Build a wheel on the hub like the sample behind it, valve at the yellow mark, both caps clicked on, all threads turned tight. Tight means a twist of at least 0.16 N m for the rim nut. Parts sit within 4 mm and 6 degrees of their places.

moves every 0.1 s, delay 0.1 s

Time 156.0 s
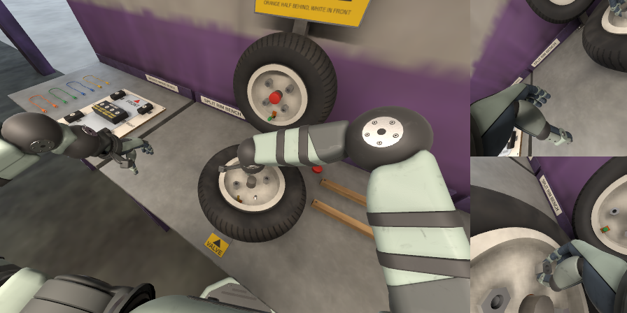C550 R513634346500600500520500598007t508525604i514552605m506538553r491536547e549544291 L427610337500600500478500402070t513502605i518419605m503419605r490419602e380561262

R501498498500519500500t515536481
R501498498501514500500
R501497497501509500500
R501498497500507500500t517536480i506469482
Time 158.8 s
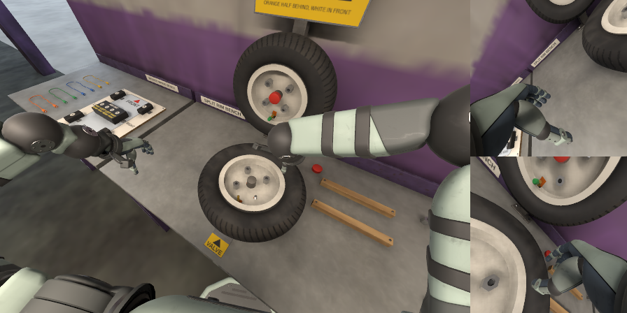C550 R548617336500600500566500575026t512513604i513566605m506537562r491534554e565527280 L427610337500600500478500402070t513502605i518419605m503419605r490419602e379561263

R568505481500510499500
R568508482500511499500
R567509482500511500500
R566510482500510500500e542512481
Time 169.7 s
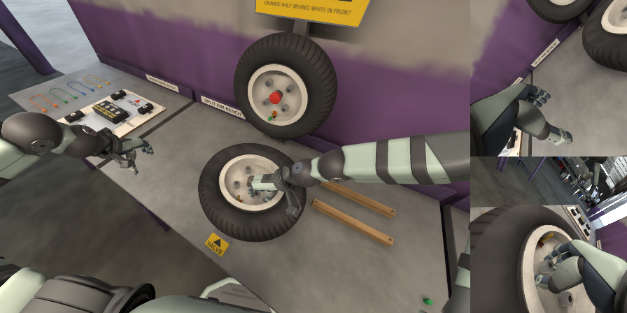C550 R521631319499600500409499541018t513520604i514564606m506536559r491534552e586535279 L427609338500600500478500402070t513502605i518419605m503419605r490419602e380561263

R476500494m500500501
R484499475i500499500m500500501r500500501
R499498467i499500500
R515499479t508507500e518500491
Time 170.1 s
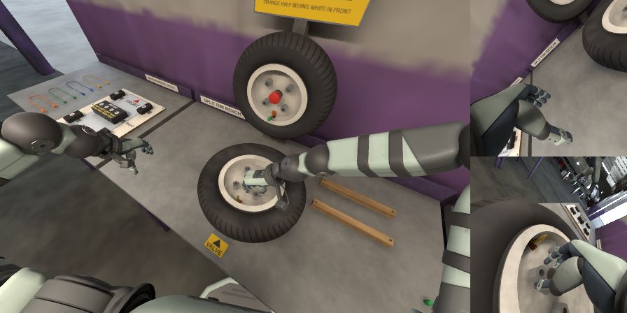C550 R515632317500600500409500542021t508514604i513558605m506537561r491534555e581534279 L427610337500600500478499402070t513502605i518419605m503419605r490419602e379561262

R525499504
R517500524t501502500
R503501532i500499500
R487502517t499499500
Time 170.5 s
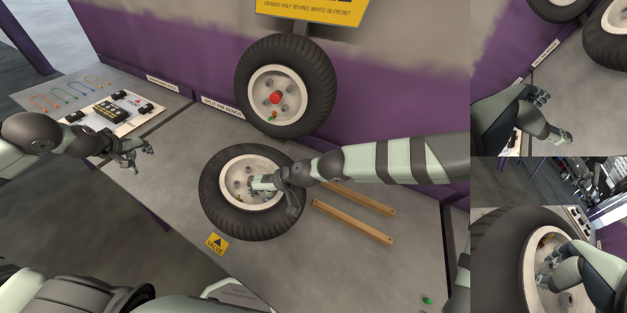C550 R521631319499600500409499541017t513521604i513564606m506537562r491534555e586536280 L427609338500600500478500402070t513502605i518419605m503419605r490419602e380561264

R476500493m500500501
R484498473
R499498466
R515498480t509507500
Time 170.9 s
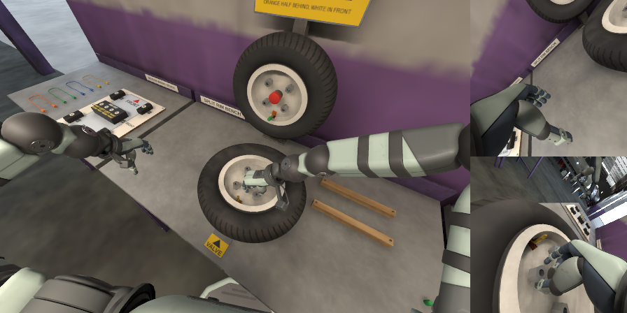C550 R515632317500600500409500542021t507514604i513559605m506537562r491534555e581535279 L427610337500600500478500402070t513502605i518419605m503419605r490419602e379561262

R525499504t504505500
R517500524500500500500t502501500
R503501531t500500501
R487502517t499499500i499494499
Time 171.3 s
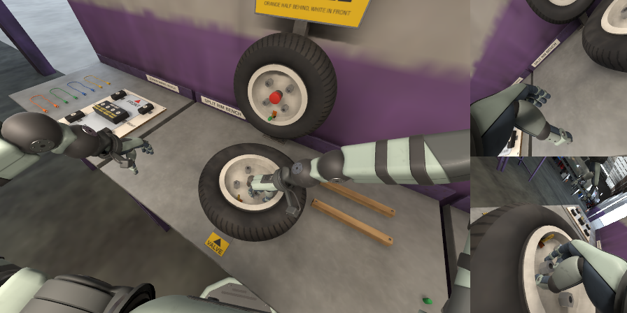C550 R521631321500600500409500541017t513521604i513563606m506537562r491534555e584536281 L427609338500600500478500402070t513502605i518419605m503419605r490419602e380561264

R476500493
R484498473e496497500
R499498466t503502500
R515498480t509507500
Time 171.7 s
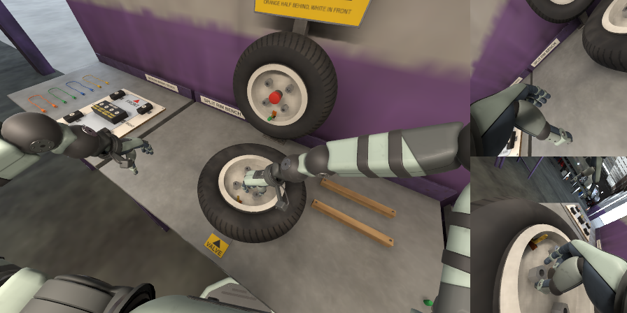C550 R515632317500600500409500542021t507514604i513558605m506537562r491534555e582535279 L427610337500600500478500402070t513502605i518419605m503419605r490419602e379561262

R526499505
R517500524t502501500
R502501531t500499500
R487502517
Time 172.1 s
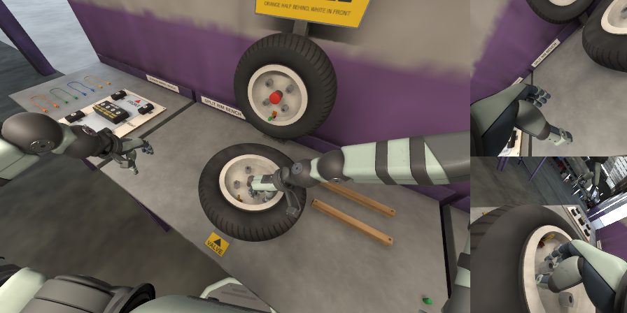C550 R521631319500600500409499541017t514521604i513564606m506537562r491534555e586536280 L427609338500600500478500402070t513502605i518419605m503419605r490419602e380561264

R476500493
R484499473
R499498466
R515498480t509507500
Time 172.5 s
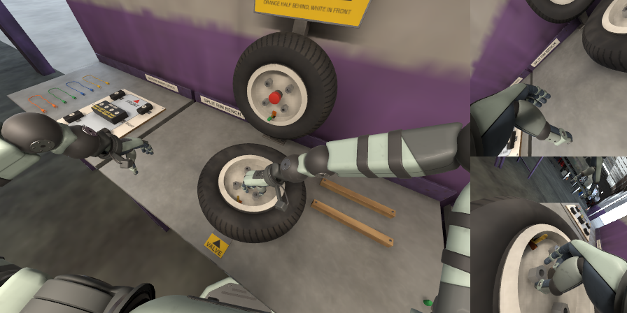C550 R515632317500600500409500541021t508514604i513558605m506537562r491534555e581535279 L427610337500600500478500402070t513502605i518419605m503419605r490419602e379561262

R525499505t503504500
R517501524
R503501531i500499500
R487501516i499494499
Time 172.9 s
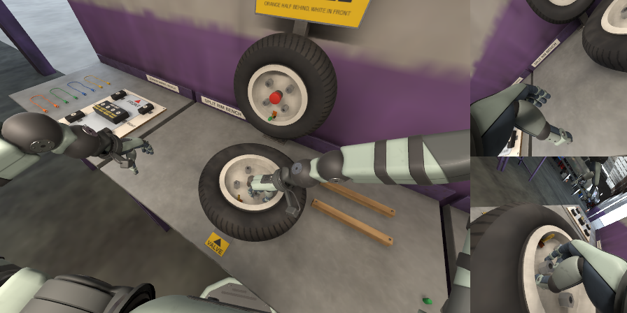C550 R521632319499600500409499541017t513521604i513564606m506537562r491534555e586536280 L427609338500600500478500402070t513502605i518419605m503419605r490419602e380561264

R476500492i500498500
R484499473e496497500
R499498466t503502500
R514498480t509506500
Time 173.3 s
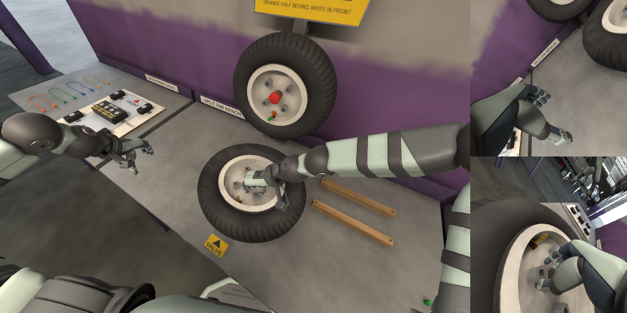C550 R515632319501600500409501542021t505515604i513559605m506537562r491534555e581536280 L427610337500600500478500402070t513502605i518419605m503419605r490419602e379561262

R525499505
R517501524t501501500
R503501531
R487501516t499499500i499494499
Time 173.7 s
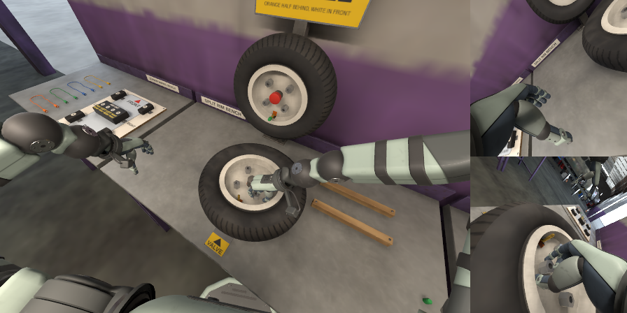C550 R521632321500600500409500541016t513521604i513562606m506537562r491534555e585537281 L427610338500600500478500402070t513502605i518419605m503419605r490419602e380561264

R476499492
R484499473
R499499466
R515499480t509507500
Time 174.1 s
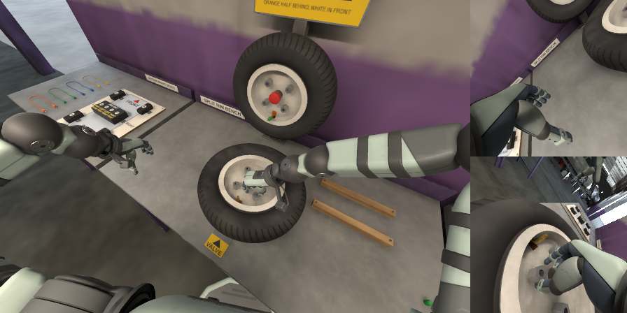C550 R515632319501600500409500542021t505514604i512558605m506537562r491534555e580536280 L427610337500600499478499402070t513502605i518419605m503419605r490419602e379561262

R525499504
R518500524t502501500
R503501531i500499500
R487501517t499499500i499494499e487507511
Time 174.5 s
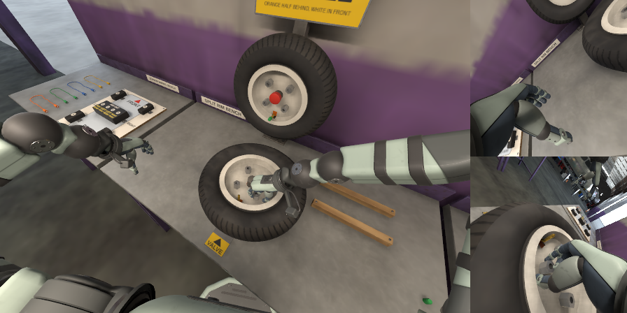C550 R521632321500600500409500541016t513521604i513562606m506537562r491534555e584537281 L427610338500600500478500402070t513502605i518419605m503419605r490419602e380561264

R476500493i500498500
R484499473
R499498466
R515498479t510506500
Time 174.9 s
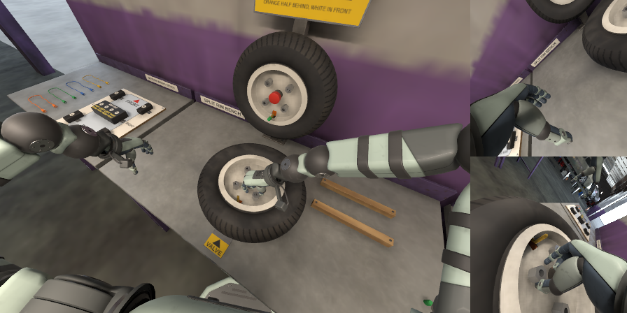C550 R515632317500600500409500541021t506514604i513559605m506537562r491534555e582535279 L427610337500600500478500402070t513502605i518419605m503419605r490419602e379561262

R525499505t505504500
R518501524t502501500
R503501531t500499501
R487502516t499499500i499494499
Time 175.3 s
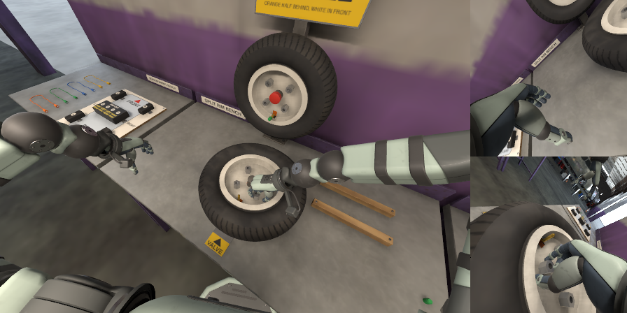C550 R521632319500600500409499541017t514521604i513564606m506537562r491534555e586536280 L427609338500600500478500402070t513502605i518419605m503419605r490419602e380561264

R475500493
R484499473
R499498466
R515498480t509507500
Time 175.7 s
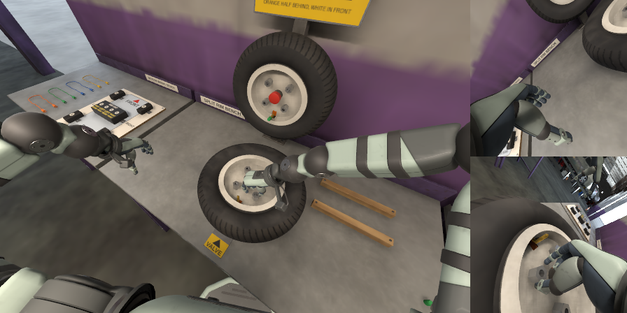C550 R515633317500600500409500541021t507514604i512558605m506537562r491534555e582535280 L427610337500600500478500402070t513502605i518419605m503419605r490419602e379561262

R525499505
R518500524
R503501531t500499501i500499500
R487501516i500494499e487506512
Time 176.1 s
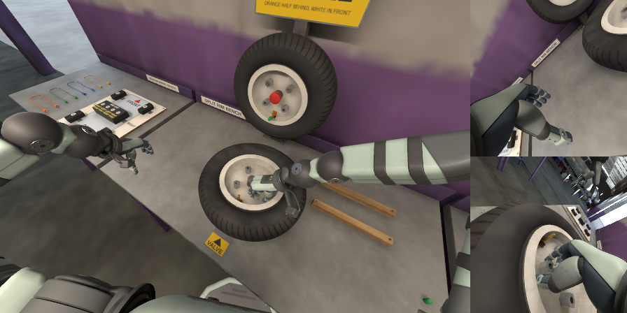C550 R521632321500600500409500541016t513521604i512562606m506537562r491534555e585537281 L427609338500600500478500402070t513502605i518419605m503419605r490419602e380561264

R476500492t499499500
R484499473i500499500
R499498466
R515498480t509507500
